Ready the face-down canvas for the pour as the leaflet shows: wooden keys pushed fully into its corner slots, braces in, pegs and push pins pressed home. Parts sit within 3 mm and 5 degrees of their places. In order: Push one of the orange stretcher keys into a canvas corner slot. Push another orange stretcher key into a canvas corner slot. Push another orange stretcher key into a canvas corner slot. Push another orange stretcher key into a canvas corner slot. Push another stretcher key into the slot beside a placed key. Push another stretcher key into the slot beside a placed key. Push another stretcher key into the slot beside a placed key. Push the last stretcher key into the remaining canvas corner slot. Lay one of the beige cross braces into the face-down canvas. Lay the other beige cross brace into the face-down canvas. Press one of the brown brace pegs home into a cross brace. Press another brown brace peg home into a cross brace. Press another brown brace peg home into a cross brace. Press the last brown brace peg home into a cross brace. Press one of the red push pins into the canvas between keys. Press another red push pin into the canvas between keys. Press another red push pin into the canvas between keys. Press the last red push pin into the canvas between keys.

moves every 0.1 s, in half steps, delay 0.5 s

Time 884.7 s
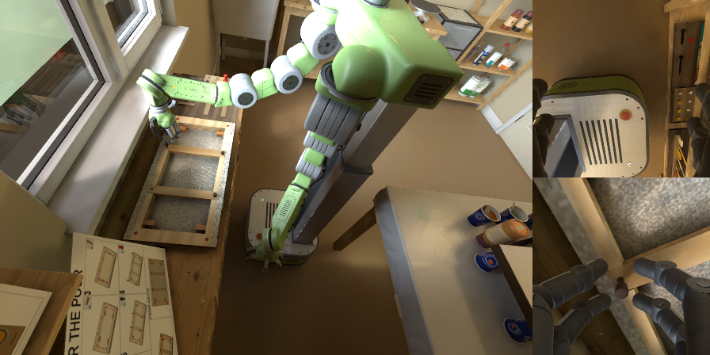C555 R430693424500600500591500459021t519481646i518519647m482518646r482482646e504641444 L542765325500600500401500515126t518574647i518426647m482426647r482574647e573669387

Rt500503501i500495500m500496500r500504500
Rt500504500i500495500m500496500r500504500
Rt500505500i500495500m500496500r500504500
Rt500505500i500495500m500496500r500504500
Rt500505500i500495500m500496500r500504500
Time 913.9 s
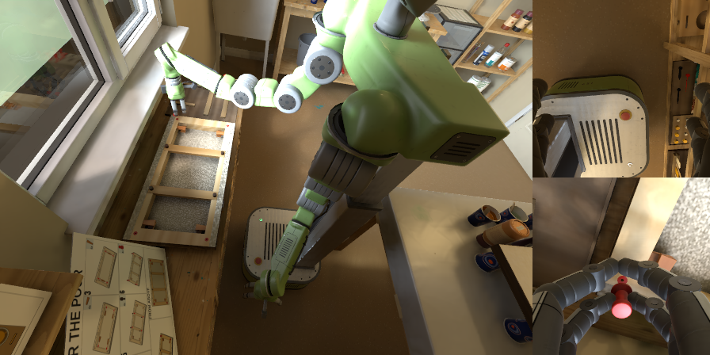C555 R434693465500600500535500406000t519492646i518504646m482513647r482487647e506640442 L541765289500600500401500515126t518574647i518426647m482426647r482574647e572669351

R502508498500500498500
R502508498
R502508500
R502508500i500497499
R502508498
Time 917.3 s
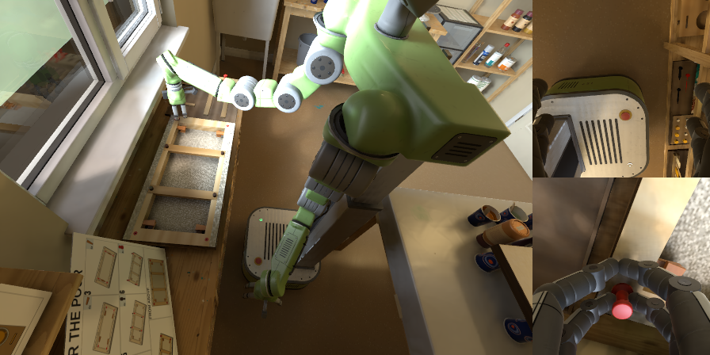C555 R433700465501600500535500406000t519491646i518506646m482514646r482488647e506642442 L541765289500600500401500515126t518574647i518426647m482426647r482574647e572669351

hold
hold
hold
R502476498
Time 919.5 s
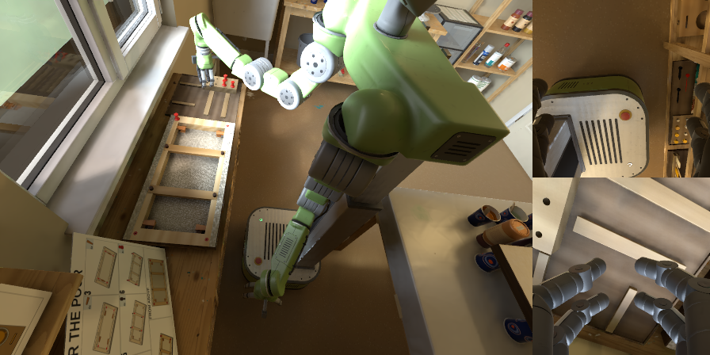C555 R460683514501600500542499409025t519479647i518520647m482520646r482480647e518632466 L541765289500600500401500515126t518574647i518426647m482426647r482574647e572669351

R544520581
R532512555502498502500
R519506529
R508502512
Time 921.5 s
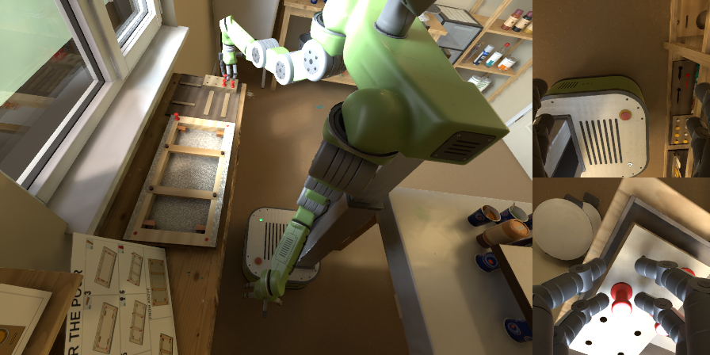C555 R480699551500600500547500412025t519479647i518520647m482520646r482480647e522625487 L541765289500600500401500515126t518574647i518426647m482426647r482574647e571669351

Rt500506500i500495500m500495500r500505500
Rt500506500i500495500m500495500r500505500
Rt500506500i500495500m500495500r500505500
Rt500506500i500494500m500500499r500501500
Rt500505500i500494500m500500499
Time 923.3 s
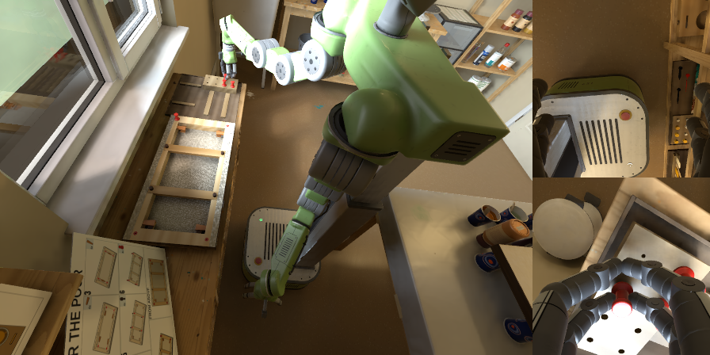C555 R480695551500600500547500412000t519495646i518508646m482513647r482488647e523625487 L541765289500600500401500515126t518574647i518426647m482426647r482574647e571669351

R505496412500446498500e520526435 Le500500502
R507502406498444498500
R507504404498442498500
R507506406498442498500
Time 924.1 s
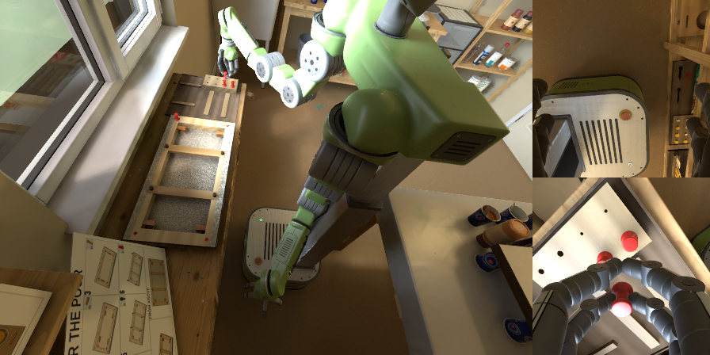C555 R482683528500600501582501443000t519495646i518507646m482513647r482488647e530632466 L541765289500600500401500515126t518574647i518426647m482426647r482574647e572669351

R507510404498442498500i500497498
R507510406498442498500e532514447
R507512406498442498500e531526453 Le500502502
R505516406498442498500e533524455
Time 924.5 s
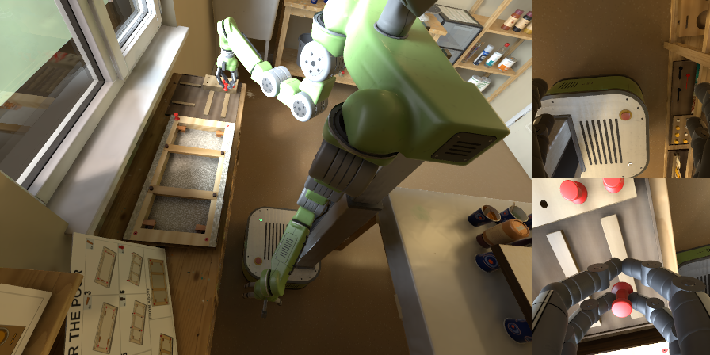C555 R483684508499600501599501483000t519495646i518507646m482513647r482488647e537636451 L541765289500600500401500515126t518574647i518426647m482426647r482574647e572669351

R505520408498444500500e533524459 Le500498500
R507528412498448500500e533522463
R506526430498458498500e527514473
R505514458498474498500e516506486
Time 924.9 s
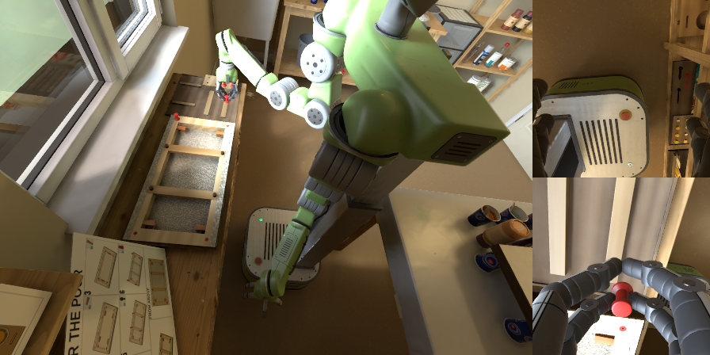C555 R484687485499600501595500531000t519495646i518508646m482513647r482488647e544640439 L541765289500600500401500515126t518574647i518426647m482426647r482574647e572670351

R503506480498486500500
R500502492
R500500498
Ri500496499
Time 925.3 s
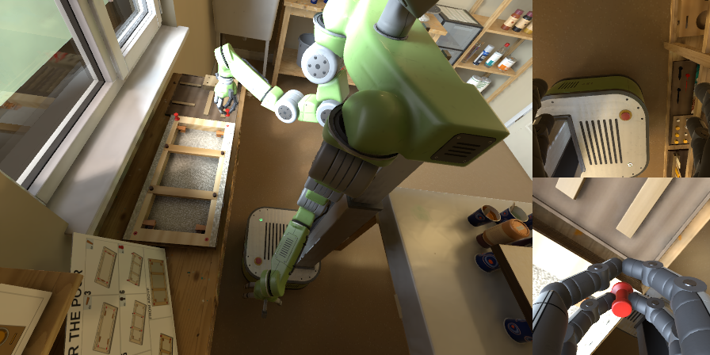C555 R485691469499600501578500562000t519495646i518508646m482513647r482488647e551644431 L541765289500600500401500515126t518574647i518426647m482426647r482574647e572670351

hold
R502502500
R502506500500500502500
R502508500
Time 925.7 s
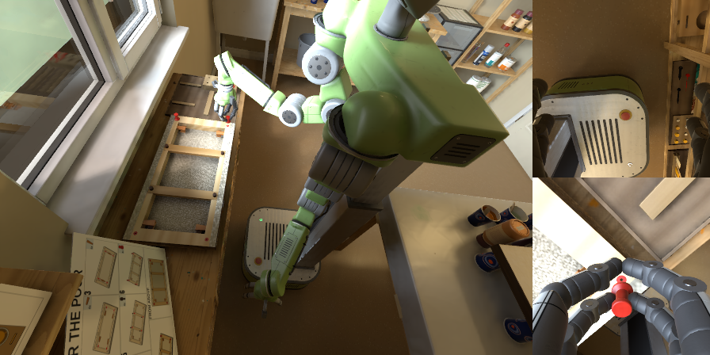C555 R485693464499600500572500569000t519495646i518508646m482513647r482488647e552645430 L541765289500600500401500515126t518574647i518426647m482426647r482574647e572670351

R502508498498500502500
R502508498
R502510500
R502510500
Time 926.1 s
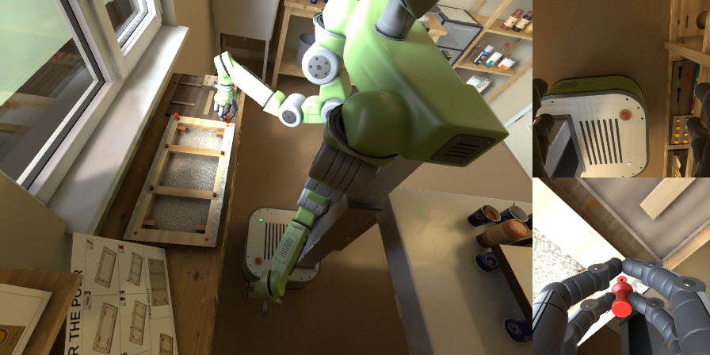C555 R485694465499600500572501569000t519495646i518508646m482513647r482488647e553645430 L541765289500600500401500515126t518574647i518426647m482426647r482574647e572670351

R500510500
R500508500
hold
hold
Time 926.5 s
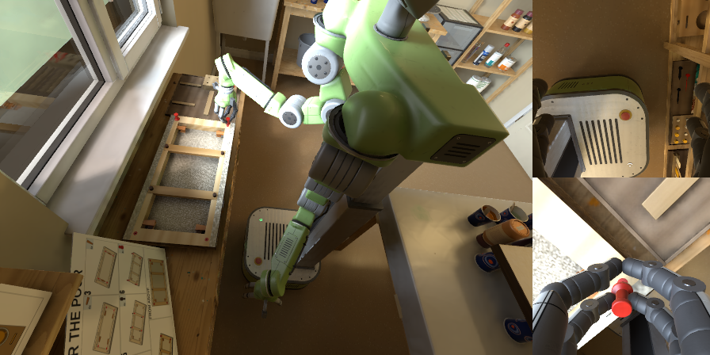C555 R485696464498600499572502569000t519495646i518508646m482513647r482488647e553646430 L541765289500600500401500515126t518574647i518426647m482426647r482574647e572670351

R502506498
R502510500
R502512500
R502514500r500506498
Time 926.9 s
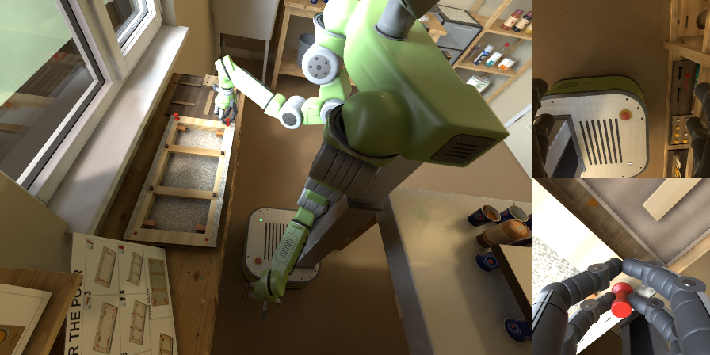C555 R485697464498600499572502569000t519495646i518508646m482513646r482488647e553647430 L541765289500600500401500515126t518574647i518426647m482426647r482574647e572670351

R502514500
R502516500
R502520500r500506498
R502522500
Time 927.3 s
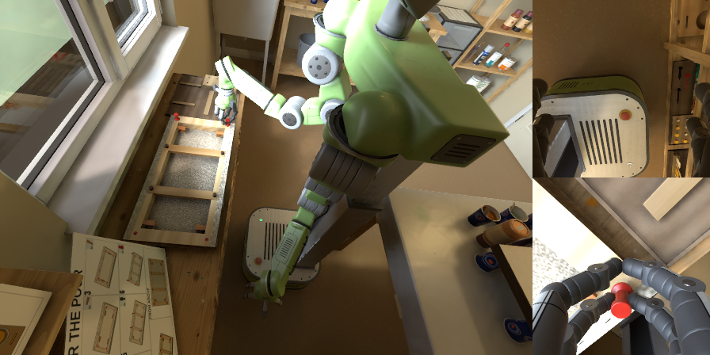C555 R485698464498600499572502569000t519495646i518508646m482512646r482488647e553648430 L541765289500600500401500515126t518574647i518426647m482426647r482574647e572670351

R502520500
hold
R502514500
hold
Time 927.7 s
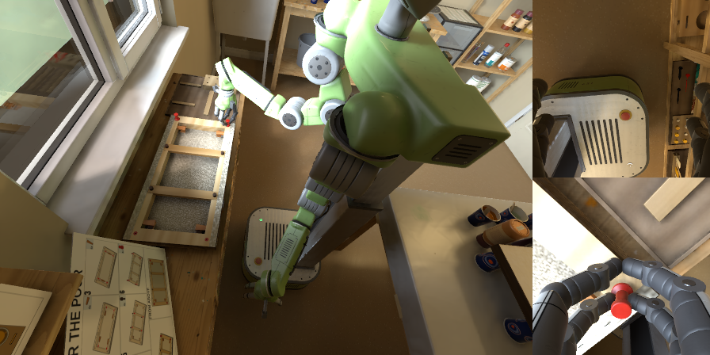C555 R485699464498600499572502569000t519495646i518508646m482513646r482488646e553648430 L541765289500600500401500515126t518574647i518426647m482426647r482574647e572670351

R502512500
R502504500
R502496500
R502494500t500497499i500500499m500498499r500502499
Rt500489500i500508500m500504500r500496500
Rt500485501i500512501m500508501r500492500
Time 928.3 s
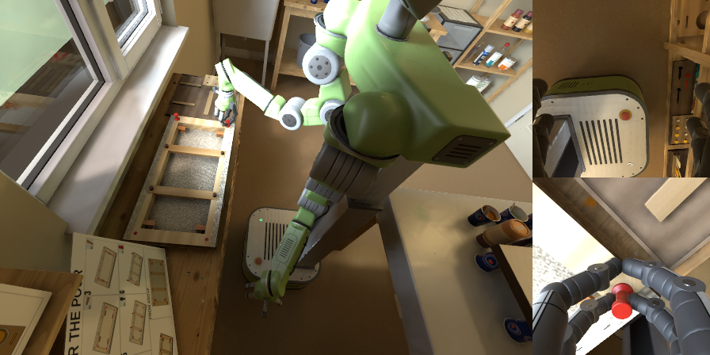C555 R485700464498600499572502569000t519495646i518508646m482513646r482488646e553649430 L541765289500600500401500515126t518574647i518426647m482426647r482574647e572670351

Rt500488501i500512501m500508501r500492500
Rm500505500
hold
hold
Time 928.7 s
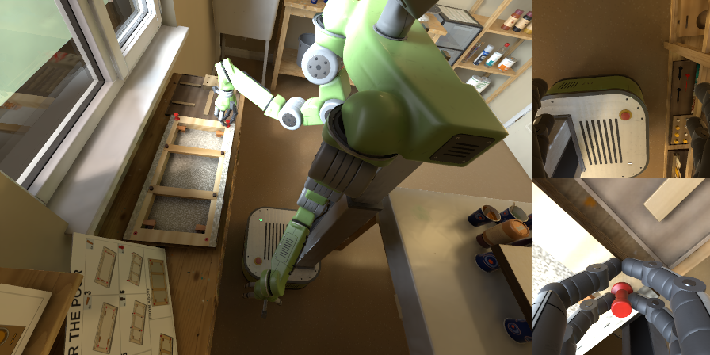C555 R485699464498600499572502569007t519488646i518511646m482515646r482486647e554648430 L541765289500600500401500515126t518574647i518426647m482426647r482574647e572670351

hold
hold
R500478498
R500456500500502500500r500501500
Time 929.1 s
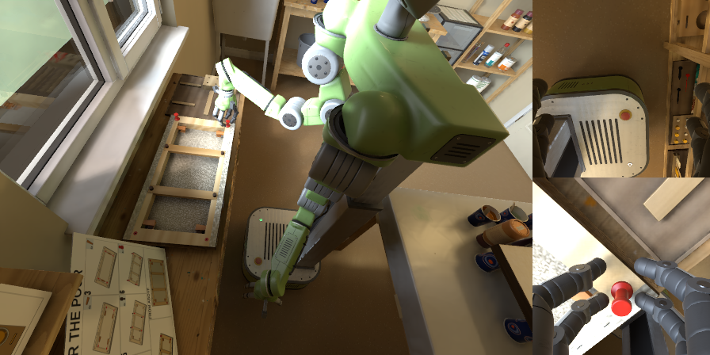C555 R485699464498600499572502569026t519479647i518521647m482521646r482479647e554648430 L541765289500600500401500515126t518574647i518426647m482426647r482574647e572670351

R502454510500506500500
R503462526500512500500
R504472556500528500500
R507478586500542500500
R507482602500550498500
R507486608500554498500
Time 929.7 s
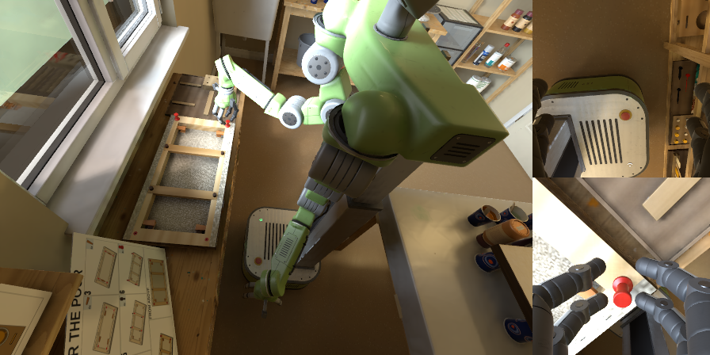C555 R485692465498600499574502567026t519479647i518521647m482521646r482479647e553645430 L541765289500600500401500515126t518574647i518426647m482426647r482574647e572670351

R507490610502556498500
R507494612502556500500
R507496610502554500500
R507500610502554500500m500499500
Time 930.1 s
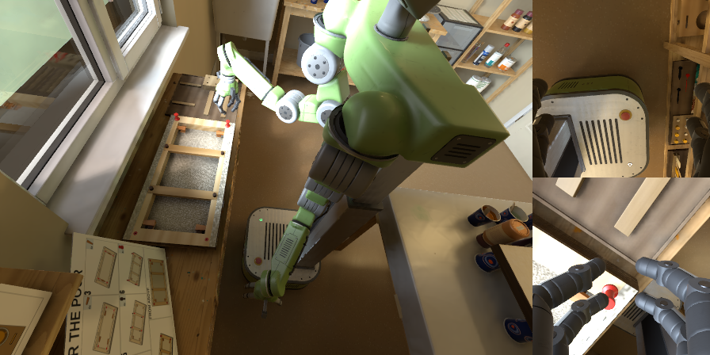C555 R486687479498600499587502549026t519479647i518521647m482521646r482480647e547642437 L541765289500600500401500515126t518574647i518426647m482426647r482574647e572670351

R507506610502556500500
R507510608502556500500
R507512604504552500500i500499500
R507514596504548500500
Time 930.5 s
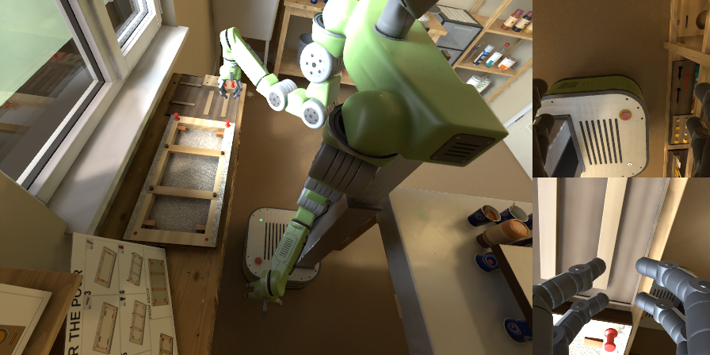C555 R487686503499600499600501508026t519479647i518521647m482521646r482480647e539640451 L541765289500600500401500515126t518574647i518426647m482426647r482574647e572670351

R504510566502534500500
R503504536502520502500
R502502514
R502500500504502502500
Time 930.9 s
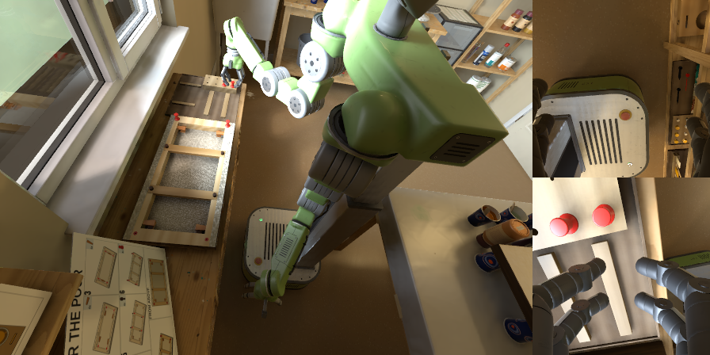C555 R489688530500600499593499463026t519479647i518521647m482520646r482480647e532637469 L541765289500600500401500515126t518574647i518426647m482426647r482574647e572670351

hold
R500498498
hold
R502506498
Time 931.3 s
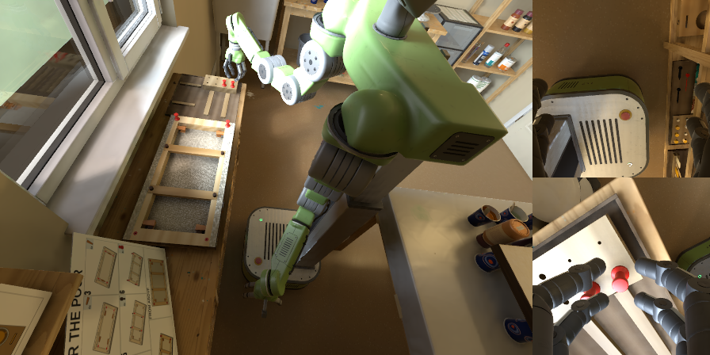C555 R490690541500600499585499447025t519479647i518520647m482520646r482480647e531635476 L541765289500600500401500515126t518574647i518426647m482426647r482574647e572670351

R502512498
R502526498
R502536498500500500500
R502530498
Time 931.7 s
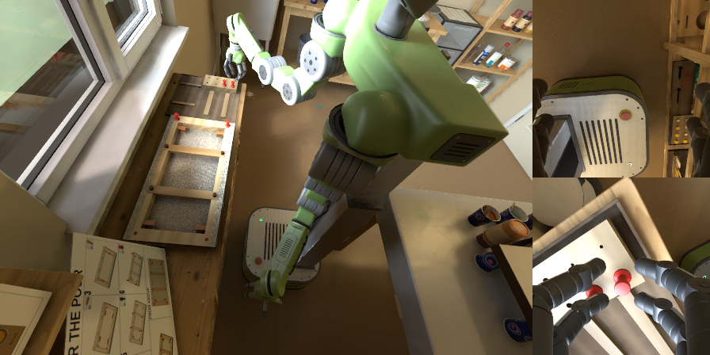C555 R489690541500600500585500447025t519479647i518520647m482520646r482480647e531636476 L541765289500600500401500515126t518574647i518426647m482426647r482574647e572670351

R502516498
R502506498
hold
hold
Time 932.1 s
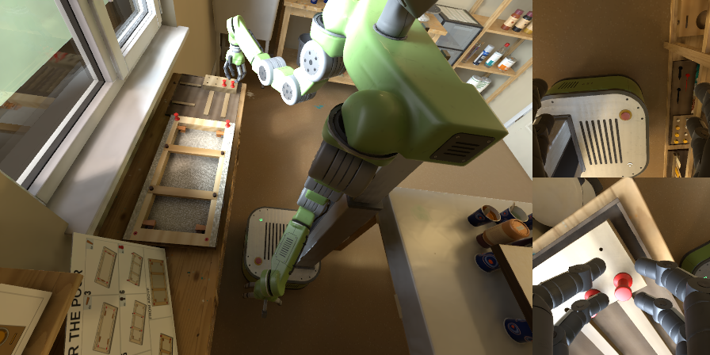C555 R489695541500600500585500447025t519479647i518520647m482520646r482480647e531638476 L541765289500600500401500515126t518574647i518426647m482426647r482574647e572670351

R502498498t500503500i500497500m500498500r500503500
Rt500506500i500495500m500496500r500505500
Ri500495500m500496500r500505500
Rt500506500i500495500m500496500r500505500
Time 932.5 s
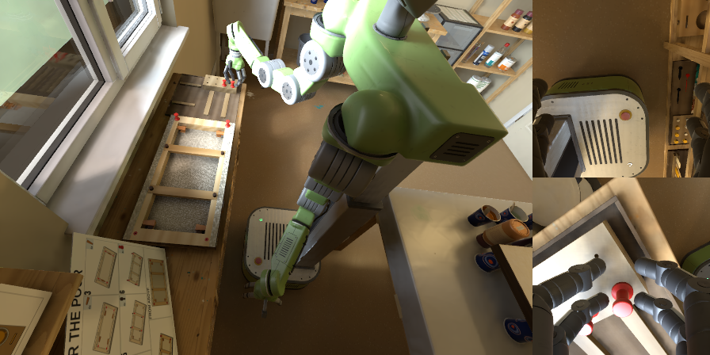C555 R489699541500600500585500447025t519479647i518520647m482520646r482480647e531639475 L541765289500600500401500515126t518574647i518426647m482426647r482574647e572670351

Rt500506500i500495500m500496500r500505500
Rt500506500i500495500m500496500r500505500
Rt500506500i500494500m500496501r500505500
Rt500506500i500494500m500501500r500501500
Ri500494500m500501500
